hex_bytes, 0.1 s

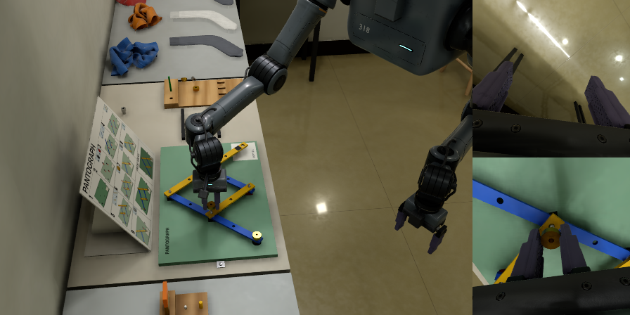R -79 1138 1043, 1 100 0, -100 1 -5, 25. L 475 1092 882, 0 100 0, 65 0 -76, 94. Base. Camera 1220, 0 67 74, 100 0 0

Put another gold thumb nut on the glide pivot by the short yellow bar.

7F97FC841800800800FFF800800800800800800000800800800
